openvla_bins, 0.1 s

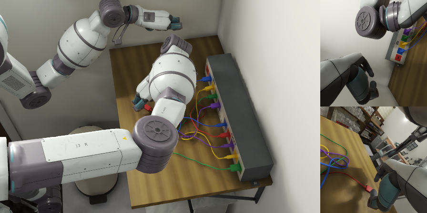R -54 -10 1456, -20 48 86, -69 55 -47, 16, tips 24 33 133, 26 83 135, 9 55 93. L 42 -299 1481, 48 0 88, -88 -3 48, 5, tips 24 -40 133, 27 -77 135, 9 -54 93. Base. Camera 1205, -1 -59 -81

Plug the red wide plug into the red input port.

130 132 132 128 128 128 33 128 128 128 128 128 128 128 128 128 128 128 128 128 128 128 11 128 128 128 128 128 128 128 128 128 128 128 128
